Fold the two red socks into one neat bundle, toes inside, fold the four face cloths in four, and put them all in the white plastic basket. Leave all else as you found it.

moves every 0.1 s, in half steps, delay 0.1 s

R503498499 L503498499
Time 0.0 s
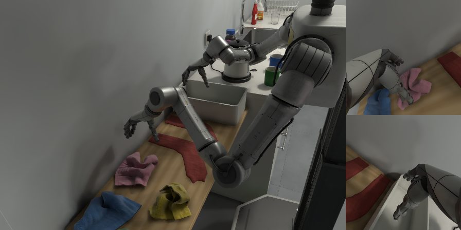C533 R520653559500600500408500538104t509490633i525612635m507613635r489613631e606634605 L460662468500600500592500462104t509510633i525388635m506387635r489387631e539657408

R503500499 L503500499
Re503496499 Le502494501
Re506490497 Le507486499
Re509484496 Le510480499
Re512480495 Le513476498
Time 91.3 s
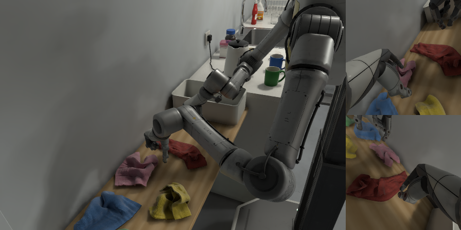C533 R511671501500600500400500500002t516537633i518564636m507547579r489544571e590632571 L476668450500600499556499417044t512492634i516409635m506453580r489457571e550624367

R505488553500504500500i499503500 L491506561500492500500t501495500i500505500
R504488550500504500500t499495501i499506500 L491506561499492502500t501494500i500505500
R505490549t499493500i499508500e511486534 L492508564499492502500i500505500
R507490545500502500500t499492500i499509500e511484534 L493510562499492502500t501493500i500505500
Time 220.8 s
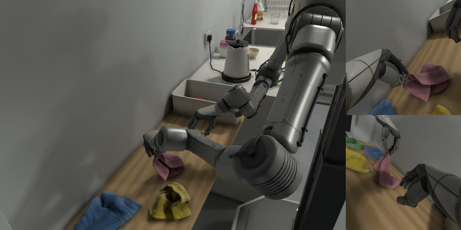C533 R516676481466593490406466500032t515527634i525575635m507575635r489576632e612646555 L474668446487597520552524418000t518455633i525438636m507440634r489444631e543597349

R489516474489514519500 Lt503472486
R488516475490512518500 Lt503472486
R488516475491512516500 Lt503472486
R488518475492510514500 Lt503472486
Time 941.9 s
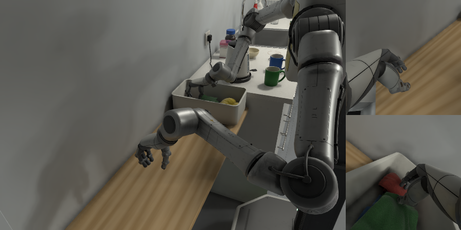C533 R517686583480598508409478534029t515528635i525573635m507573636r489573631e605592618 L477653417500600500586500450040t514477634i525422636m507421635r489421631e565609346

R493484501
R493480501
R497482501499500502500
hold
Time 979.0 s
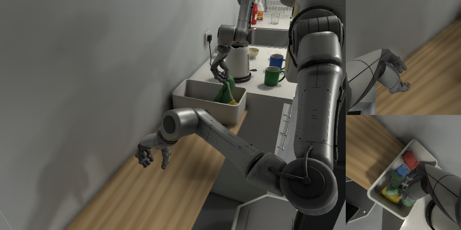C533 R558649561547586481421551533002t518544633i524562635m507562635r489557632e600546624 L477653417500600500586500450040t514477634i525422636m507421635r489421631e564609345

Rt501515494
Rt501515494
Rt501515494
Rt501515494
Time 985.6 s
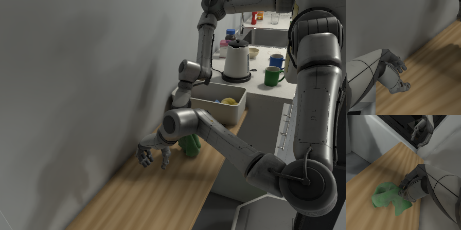C533 R502667491501600502455502410000t518545633i525562636m506561635r489555632e545565576 L477653417500600501586500450040t514477634i525422636m507421635r489421631e564610345

R498534487504500500500t501515494
R496536486505500498500t501515494
R495534484t501515494
R495532479503500499500t501516494
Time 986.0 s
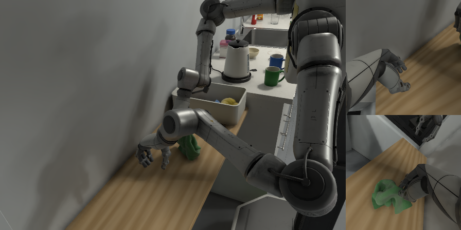C533 R500675488503600505456506411000t518545633i525562635m506561635r489555632e542569570 L477653417500600500586500450040t514477634i525422636m507421635r489421631e564610345

R496530477503500499500t501516494
R495528477505500498500t501516494
R495528477t501515494
R494528474503500499500t501515494
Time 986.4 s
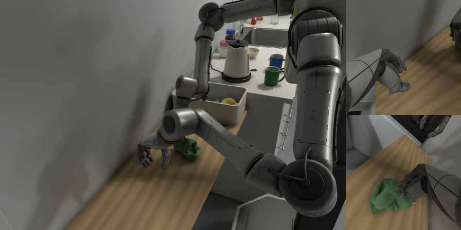C533 R498682483504600508456509411000t518545633i525562636m506561635r489555632e540573561 L477653417500600500586500450040t514477634i525422636m507421635r489421631e564610345

R494528474503500499500t501515494
R494526474504498500500t501516494
R494526474504500500500t501516494
R494526474503500499500t501515494
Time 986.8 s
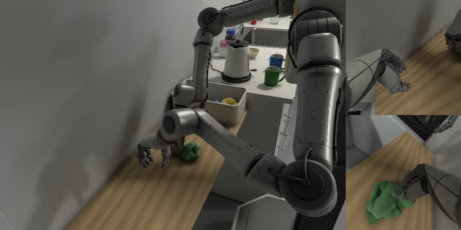C533 R497688478505599510456512411000t518545633i525562636m506561635r489555632e538575551 L477653417500600500586500450040t514477634i525422636m507421635r489421631e564610345

R494524474503500499500t501516493
R495522477t501516493
R497518480502500501500t501516493e502514462
R499512486t501516494e502514471
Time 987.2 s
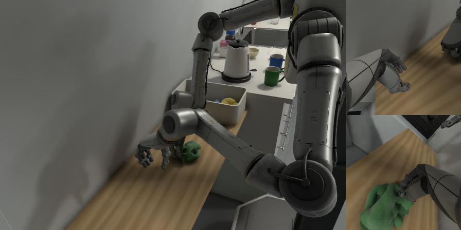C533 R495693473506599512456513411000t518545633i525562635m506561635r489555632e537578542 L476653417500600501586500450040t514477634i525422636m507421635r489421631e564610345

R499506493t501516494e502508480
Rt501516494e499504486
Rt501516493e499500493
Rt501516493
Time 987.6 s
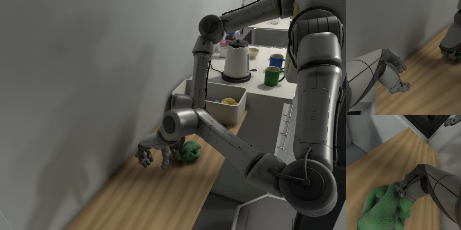C533 R494694472506599512456513411000t518545633i525562636m506561635r489555632e538579540 L477653417500600501586500450040t514477634i525422636m507421635r489421631e564610345

Rt501516493
Rt501516494
Rt501513495i498489496m500495498r500501500
R504498500t500504498i499495498m500499499r500505500
Rt499494501i500501500m501502500r500508500
Rt499492501i500503500m501503500r500508500
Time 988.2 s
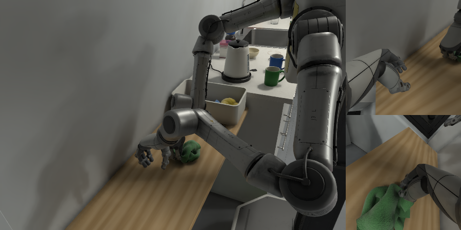C533 R494694472506599512456513411001t518545633i524562636m506561635r489557632e538579540 L477653417500600501586500450040t514477634i525422636m507421635r489421631e564609345

Rt499492501m501503500r500506500
Rt499496501i500501500m500501500r500501500
Rt499496500i500502500m500503500r500503500e499498493
R504496502t500499500m500501500r500502500e498502495
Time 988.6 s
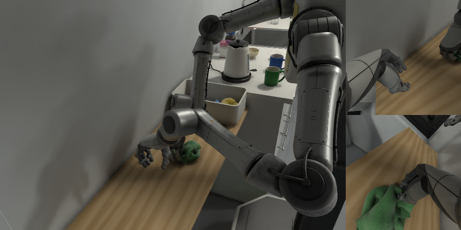C533 R494694471506599512456513411012t516536634i524565636m507564635r489564632e538579540 L477653417500600501586500450040t514477634i525422636m507421635r489421631e564609345

R504494500t500497500i500503500m500503500r500504500e499500497
R505490498i500503500m500502500r500503500e497500496
R504480497t499497500i500503500m500504500r500503500e497492501
R502472496t499494500i500506500m500506500r500506500e498492508
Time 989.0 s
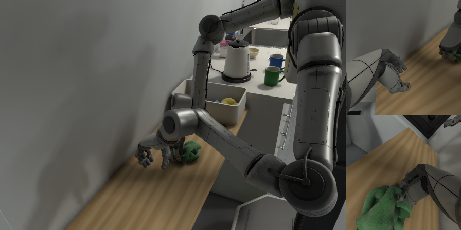C533 R494693471506599512456513411018t516534634i524568635m507568635r489569632e538579542 L477653417500600501586500450040t514477634i525422636m507421635r489421631e564609345

R502474496t499493500i500506500m500507500r500506500e500494509
R504486500501500498500t499495500e501496503
Re500498496
R504498500
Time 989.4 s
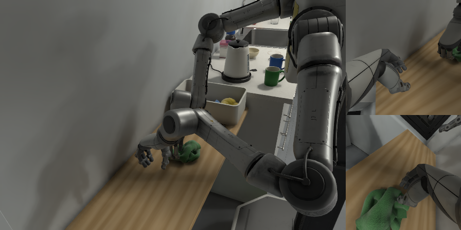C533 R494689471506599512456514411031t515527634i525574635m507575635r489575632e538579544 L477653417500600501586500450040t514477634i525422636m507421635r489421631e564609345

hold
hold
R505490503499500502500
R504476505
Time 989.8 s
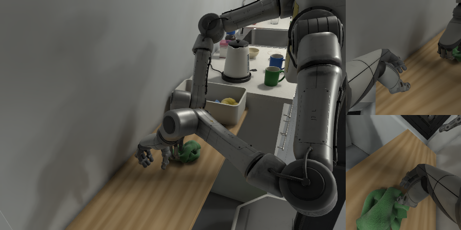C533 R494689471506599513456514411032t515527634i525574635m507575635r489575632e538579545 L477653417500600501586500450040t514477634i525422636m507421635r489421631e564609345

R503458511496502503500
R505444516494504503500m500499500
R507436524494508503500t499497500i500504500m500503500r500504500
R509432530494510503500t499496500m500504500
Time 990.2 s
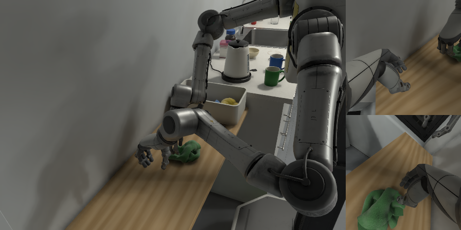C533 R494680473504599510454510412032t515527634i525574635m507575635r489575632e539575555 L476653417500600501586500450040t514477634i525422636m507421635r489421631e564609345

R510434540494512503500
R512436548494516503500e520482575
R514440558495522504500e527488579
R516442566495526504500
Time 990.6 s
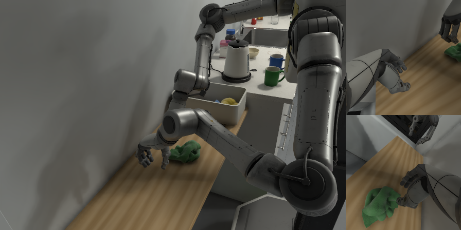C533 R496666481502600505445505417039t514523634i525578636m507579635r489579632e544573572 L477653417500600501586500450040t514477634i525422636m507421635r489421631e564609345

R519448570496528503500
R521452573496530503500
R521460573495530502500
R522466572495528502500
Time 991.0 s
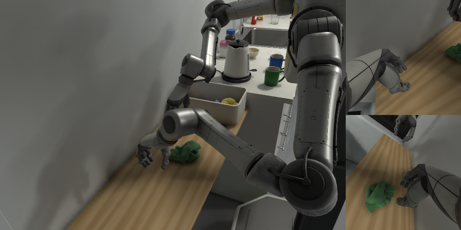C533 R499656495500600502429501430040t514523634i525578636m507579635r489579632e555574589 L477653417500600501586500450040t514477634i525422636m507421635r489421631e564609345

R523472570494528499500
R523476570492528498500
R522478572489528496500e555496558
R521478573487528495500
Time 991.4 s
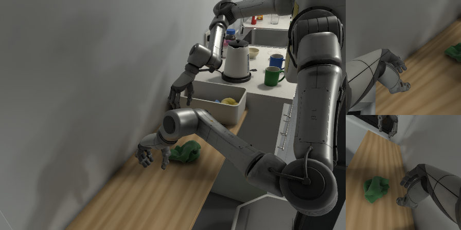C533 R503651508500600497417498444040t514523634i525578636m507579635r489579632e564575599 L477653417500600501586500450040t514477634i525422636m507421635r489421631e564609345

R523482574486528492500
R526484573486528492500
R525488571484526491500
R522492567484524491500
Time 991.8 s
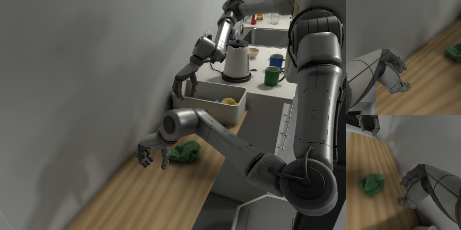C533 R508646524503599485407497464040t514523634i525578636m507579635r489579632e581574613 L477653417500600501586500450040t514477634i525422636m507421635r489421631e564609345

R520494554486520492500
R515498543490516492500
R511498526494510494500
R506498510
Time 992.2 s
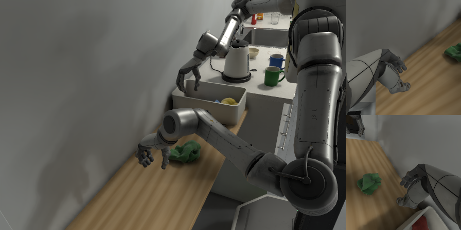C533 R512646535505597476403500478040t514523634i525578636m507579635r489579632e590573618 L477653417500600501586500450040t514477634i525422636m507421635r489421631e564609345

hold
hold
L505500512t500498500i500502500m500502500r500502500
L509502525t500496500i499503500m500501500
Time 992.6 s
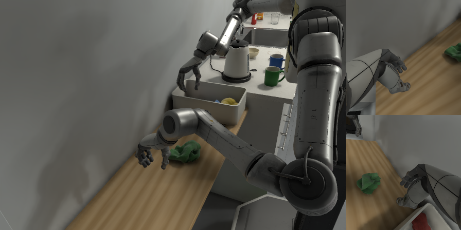C533 R512645535506597475402500478040t514523634i525578636m507579635r489579632e590573619 L477653417500600500586500450040t514477634i525422636m507421635r489421631e564610346

L512506541498502499500t500499500i500502500r500501500
L514510553t500499500m500501500r500501500
L514512562498500499500
L515514568498500499500
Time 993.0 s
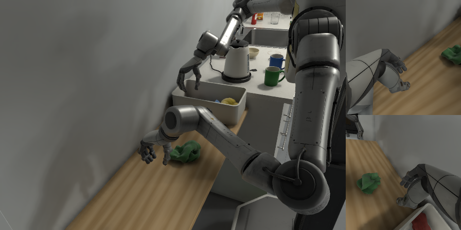C533 R512645535506597475402500478040t514523634i525578636m507579635r489579632e590573619 L479655426501600500586499449035t514475634i525424636m507423635r489423631e561616352

L514516569
L514520569499500497500
L513522569
L511520568499500497500
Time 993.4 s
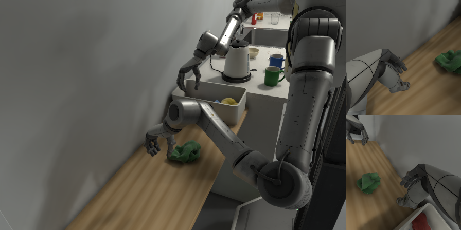C533 R512645535506597475402500478040t514523634i525578636m507579635r489579632e590573619 L481659440502600498586497449035t514475634i525424636m507423635r489423631e556624362

L508522568
L506524567497500496500
L505524569
L504526571497498496500
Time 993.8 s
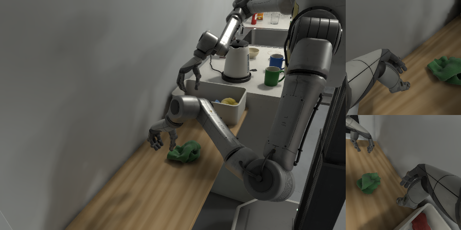C533 R512645535506597475402500478040t514523634i525578636m507579635r489579632e590573619 L483665455505600497586494449035t514475634i525424636m507423635r489423631e552631374

L503528570
L501528569499498497500
L502530567499498497500
L501534564497496496500
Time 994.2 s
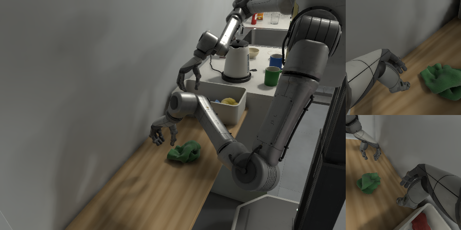C533 R512645535506597475402500478040t514523634i525578636m507579635r489579632e590573619 L483671469507600496587492451035t514475634i525424636m507423635r489423631e548637388

L503536561
L504538555
L508542548500500500500
L509544542
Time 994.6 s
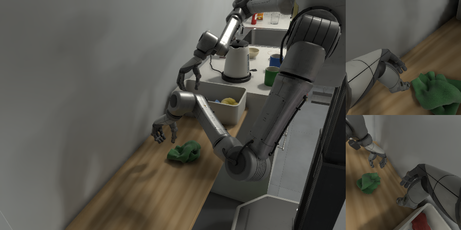C533 R512645535506597475402500478040t514523634i525578636m507579635r489579632e590573619 L483679482509599495587489452035t514475634i525424636m507423635r489423631e547641399

L508548536
L507548529
L507540520
L507530513
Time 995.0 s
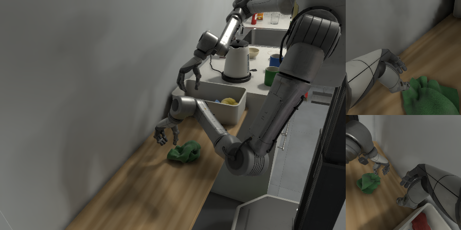C533 R512645535506597475402500478040t514523634i525578636m507579635r489579632e590573619 L485689489509599494587489452035t514475634i525424636m507423635r489423631e549643405

L504516505
hold
hold
hold
hold
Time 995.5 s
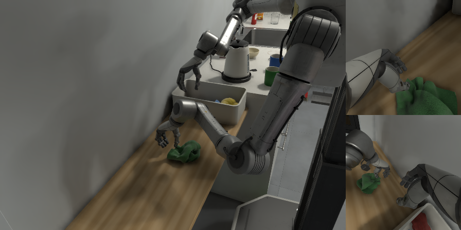C533 R512645535506597475402500478040t514523634i525578636m507579635r489579632e590573619 L485692491509599495587489452035t514475634i525424636m507423635r489423631e550644406

L499498497
L500498496
hold
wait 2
L503506499500498500500
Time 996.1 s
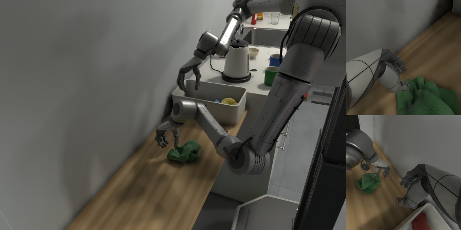C533 R512645535506597475402500478040t514523634i525578636m507579635r489579632e590573619 L485692490509599495587489452035t514475634i525424636m507423635r489423631e550644406

L504514497
L504518497
L502518496
L503516495
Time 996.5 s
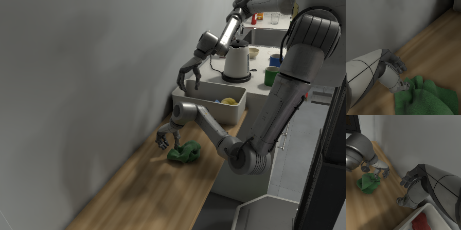C533 R512645535506597475402500478040t514523634i525578636m507579635r489579632e590573619 L485696490509599495588489453035t514475634i525424636m507423635r489423631e551644406

L503514495
L503512495
L503510495
L503506495
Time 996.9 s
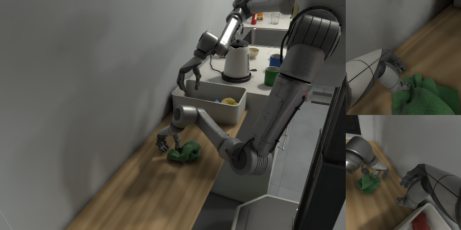C533 R512645535506597475402500478040t514523634i525578636m507579635r489579632e590573619 L486699489509599495588489453035t514475634i525424636m507423635r489423631e552645406

Lt500501500
hold
hold
L505502496502500501500t500498500i500503500m500503500r500503500
L507502495t500495499i499504499m500501500r500506500
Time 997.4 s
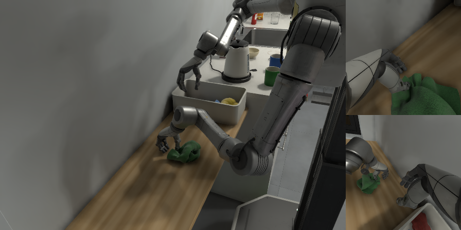C533 R512645535506597475402500478040t514523634i525578636m507579635r489579632e590573619 L486699489509599495588490453034t514474634i525424636m507424635r489424631e553645406

L508502493501500498500t501484497i499510498m500504499r500506500e497496494
L507502495t501481495i499511497m500505498r500505500
L506500497499500497500t502475492i499514496m499508498
L505500498t502476490i499514495m499509497r500503500
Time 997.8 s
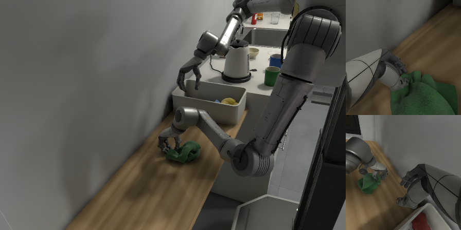C533 R512645535506597475402500478040t514523634i525578636m507579635r489579632e590573619 L487700488510599495588488453007t518456630i524436633m507430633r489430631e553644404

L503498499t501483493i499511497r500503500
L504498497502500505500t500486494m500505499r500504500
L507496495507500516500t500486494i498512497m500504500r500504500
L510494494514500524500t500487495m500504500r500504500
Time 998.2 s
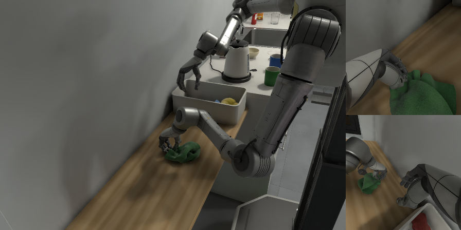C533 R512646535506597475402500478040t514523634i525578636m507579635r489579632e590573619 L488699488506600497588493453000t519452629i524437634m506436632r489435631e555645403

L510494494515500527500t500491497i499510497m500503500r500504500
L507496495512500525500t499493498i499509498r500504500
L507498495512500525500t499495499i499508498m500502501
L509498496513500523500t499497499i499507498r500502500
